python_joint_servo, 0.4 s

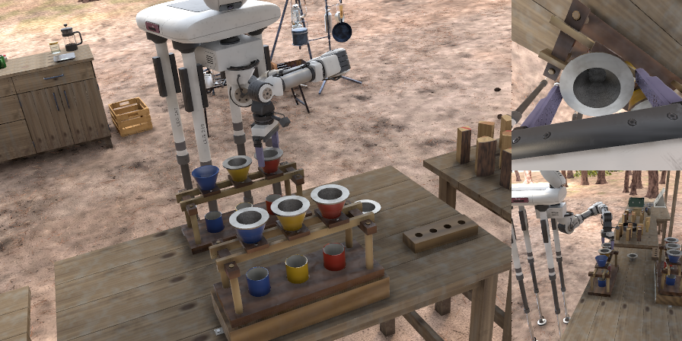R joints -47 104 78 131 -108 -90 -118, 566 -124 239, 0 1 -100, 54 -84 -1, 110. Torso joints 660. Base. Camera 1988 -958 1010, -79 43 -45, 53 84 -12
arm.servo_j([-0.820, 1.816, 1.365, 2.283, -1.888, -1.569, -2.060])
arm.gripper.move(0.110)
torso.move(0.660)
base.move(0.000, 0.000, 0.000)

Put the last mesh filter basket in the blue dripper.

arm.servo_j([-0.838, 1.836, 1.298, 2.242, -1.945, -1.618, -2.022])
